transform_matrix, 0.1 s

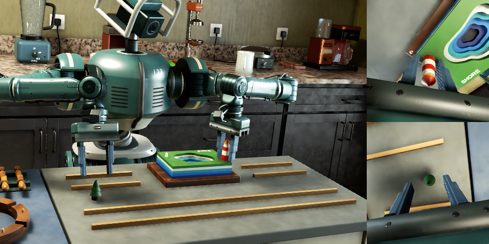R 481 -217 77, 32 1 -95, 3 -100 0, 56. L 404 188 74, 0 0 -100, -90 -43 0, 32. Base. Camera 1707 -528 537, -89 39 -25, 38 92 8
right matrix: 0.946 0.030 0.322 0.481 0.030 -1.000 0.006 -0.217 0.322 0.004 -0.947 0.077; gripper: 0.056
left matrix: 0.427 -0.904 0.003 0.404 -0.904 -0.427 0.000 0.188 0.001 -0.002 -1.000 0.074; gripper: 0.032
base: 0.000 0.000 0.000

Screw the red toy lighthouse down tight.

right matrix: 0.946 0.030 0.322 0.480 0.029 -1.000 0.007 -0.216 0.322 0.003 -0.947 0.077
left matrix: 0.788 -0.615 0.003 0.404 -0.615 -0.788 0.001 0.188 0.001 -0.003 -1.000 0.074
